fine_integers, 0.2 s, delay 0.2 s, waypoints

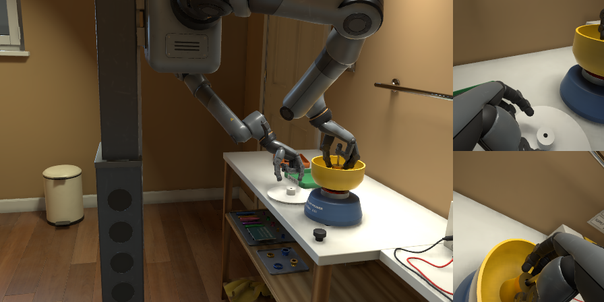R 496 -63 922, 0 0 -100, 94 -35 0, 30, tips 17 23 123, 26 71 125, 6 69 124, -14 43 56. L 432 133 819, -7 -54 -84, -100 1 8, 34, tips 17 -12 124, 27 -80 125, 6 -44 75, -13 -40 66. Base. Camera -82 -1092 1248, 22 94 -25, 97 -22 3
49559,-6270,92160,25799,17882,54,2987,1695,2336,12348,2567,7052,12470,560,6894,12412,-1359,4311,5617,43164,13306,81942,18879,-18571,4734,3373,1708,-1192,12369,2659,-8038,12490,560,-4392,7499,-1311,-4027,6644,0,0,0

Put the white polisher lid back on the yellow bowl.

49654,-6205,92255,17178,26244,55,3678,1679,1988,12346,2557,7352,12466,560,7307,12411,-1334,4011,6553,43173,13256,81959,18873,-18590,4730,3459,1697,-1201,12370,2651,-7998,12489,560,-4391,7554,-1333,-4013,6576,-2,0,12
